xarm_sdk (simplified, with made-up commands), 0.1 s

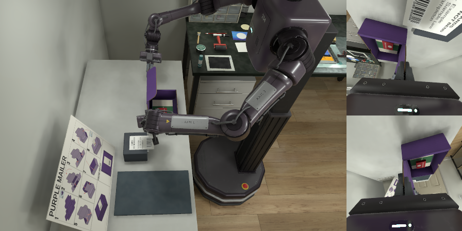R 573 -138 159, 10 72 -69, -98 17 3, 3. L 570 136 158, 10 -72 -69, 99 17 -3, 3. Base. Camera 538 900 1157, -7 -61 -79, -100 4 5
right.set_servo_cartesian([572.7, -137.7, 158.9, 177.4, 46.5, -101.8])
right.set_gripper_position(20)
left.set_servo_cartesian([570.3, 135.9, 158.4, -177.1, 46.5, 101.8])
left.set_gripper_position(20)
base.move(0.0, 0.0, 0.0)

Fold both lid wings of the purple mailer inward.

right.set_servo_cartesian([568.9, -137.8, 157.7, 177.2, 46.5, -106.4])
right.set_gripper_position(0)
left.set_servo_cartesian([566.3, 134.8, 157.2, -177.0, 46.5, 106.4])
left.set_gripper_position(0)
base.move(0.0, 0.1, 0.0)
